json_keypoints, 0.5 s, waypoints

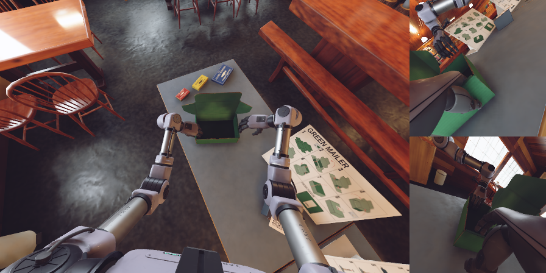R 547 -185 920, -4 14 -99, 12 98 14, 60, tips 15 10 124, 24 84 125, 5 84 125, -14 84 122, -36 85 109. L 515 115 826, 8 -11 -99, -9 99 -12, 3, tips 15 -52 123, 23 -71 125, 5 -71 124, -13 -69 121, -33 -70 109. Base. Head 8 68. Camera 216 8 1613, 36 5 -93, 14 -99 0
{"right": {"points": [551.0, -201.9, 1038.3, 541.9, -224.0, 914.1, 551.3, -145.6, 925.1], "thumb": [14.6, 9.8, 124.4], "index": [23.9, 84.5, 125.4], "middle": [5.0, 84.3, 125.1], "ring": [-14.1, 84.4, 122.2], "little": [-36.0, 85.0, 109.2]}, "left": {"points": [506.3, 128.5, 944.6, 514.4, 127.0, 824.3, 516.4, 103.7, 827.0], "thumb": [14.6, -52.3, 122.8], "index": [22.6, -70.9, 124.8], "middle": [5.0, -70.7, 124.0], "ring": [-12.8, -69.3, 121.2], "little": [-32.8, -69.5, 108.8]}, "base": [0.0, 0.0, 0.000], "head": [0.140, 1.194]}

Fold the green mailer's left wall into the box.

{"right": {"points": [551.1, -201.9, 1038.0, 542.0, -224.1, 913.9, 551.5, -145.5, 924.8], "middle": [5.0, 84.4, 125.0], "ring": [-14.1, 84.7, 121.3], "little": [-35.8, 85.0, 109.2]}, "left": {"points": [507.1, 129.1, 944.7, 515.7, 125.4, 824.6, 517.4, 105.5, 827.1], "thumb": [19.8, -81.3, 105.9], "index": [22.6, -51.9, 118.8], "middle": [5.0, -65.3, 122.8], "ring": [-12.8, -63.4, 119.4], "little": [-34.3, -68.6, 108.8]}, "base": [27.9, 24.2, 0.000], "head": [0.137, 1.194]}
